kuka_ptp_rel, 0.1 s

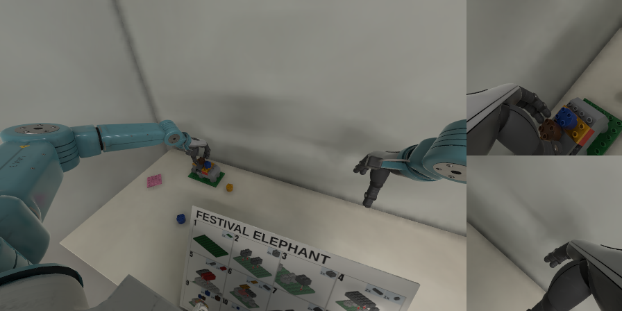R joints 99 47 -86 115 -121 81 -110, 526 -178 260, 0 0 -100, 100 0 0, 96, tips 15 -12 123, 21 106 124, 4 106 125. L joints 87 62 -98 85 73 -37 22, 582 382 104, 0 0 -100, -98 17 0, 40, tips 15 -19 124, 24 -74 125, 6 -75 125. Torso joints 301. Base. Camera 148 34 586, 70 30 -65, 40 -92 0

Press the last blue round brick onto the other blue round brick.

L: PTP_REL {A1 0.32, A2 0.16, A3 0.11, A4 0.25, A5 0.16, A6 -0.41, A7 -0.09}
L: GRIP(41.5)
